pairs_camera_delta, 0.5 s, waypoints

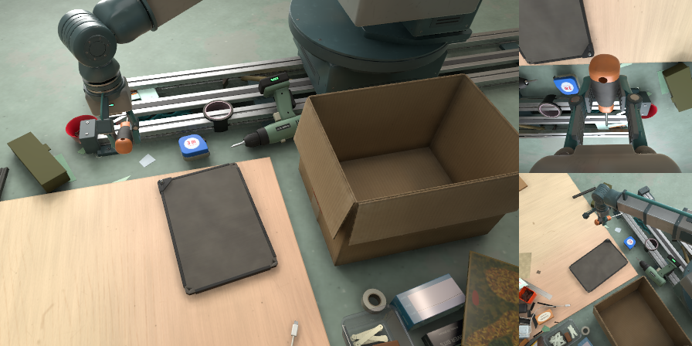R -276 -73 805, -1 62 78, -97 18 -15, 31. Base. Camera 785, 1 -63 -78

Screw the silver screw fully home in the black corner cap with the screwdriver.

position x=-1 y=+3 z=+4 rotation rx=-13.9 ry=+2.6 rz=-2.2 grip=-31 | base forward=+0 left=+0 turn_left=+0.0
